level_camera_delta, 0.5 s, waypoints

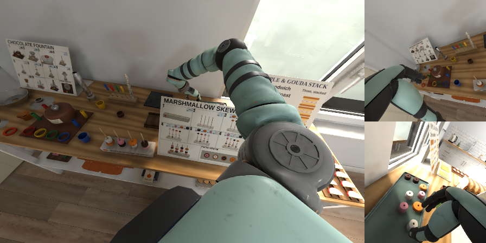R 96 490 573, 8 95 30, 97 0 -26, 44, tips 13 11 104, 17 68 105, 4 68 105. L -344 88 117, 0 100 0, 62 0 -78, 81, tips 13 10 103, 18 -89 104, 3 -90 105. Base. Head -39 47. Camera 606, 5 78 63, 100 -6 0

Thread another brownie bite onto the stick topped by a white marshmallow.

R697534527500506500501t500500500i500500500m500500500 L501500500 B500500500
